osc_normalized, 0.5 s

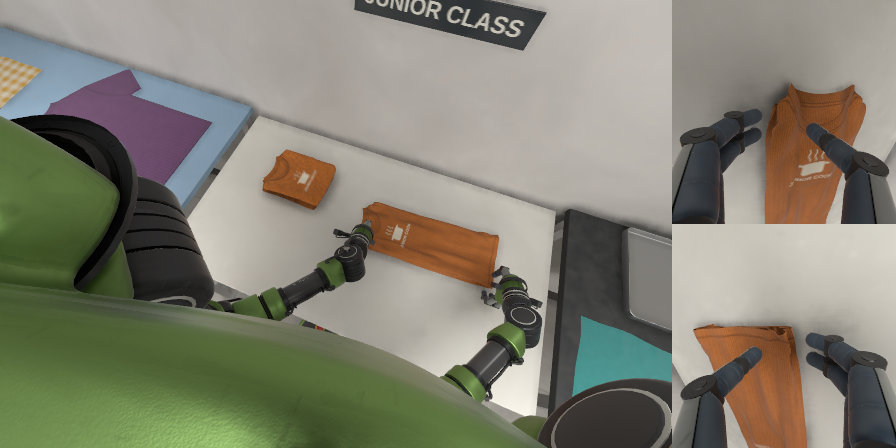R 445 -361 47, 36 1 -93, -93 -1 -36, 47, tips 0 -33 146, 12 32 147, -12 32 147. L 435 67 47, 35 0 -94, 94 1 35, 48, tips 0 33 145, 12 -32 147, -12 -32 147. Base. Camera 87 22 930, 38 16 -91, 38 -93 0

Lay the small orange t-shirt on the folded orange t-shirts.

[-0.023, 0.006, 0.246, -0.002, 0.203, 0.002, 0.25, 0.000, 0.000, 0.000, 0.000, 0.000, 0.000, 0.000, 0.000, 0.000, -0.024, 0.003, 0.246, -0.014, 0.203, 0.003, 0.24, 0.000, 0.000, 0.000, 0.000, 0.000, 0.000, 0.000, 0.000, 0.000, 0.000, 0.000, 0.000]
